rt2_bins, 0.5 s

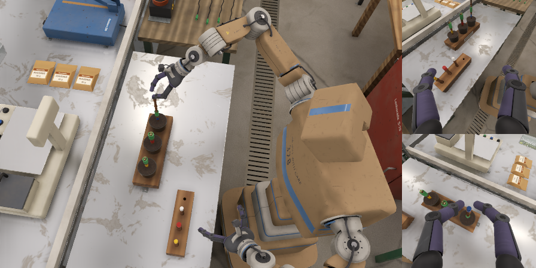R 567 -369 303, 71 12 -70, 17 -99 1, 17, tips 0 -17 146, 0 16 147. L 380 137 284, 31 -73 -61, -92 -39 0, 126, tips 0 75 146, 0 -74 147. Base. Camera 520 392 1387, -9 -46 -88, -99 12 4

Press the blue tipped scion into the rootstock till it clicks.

0 126 126 128 128 128 128 255 128 136 128 128 119 128 128 128 128 128 128 128 0 128 128 128 128 128 128 128 128 128
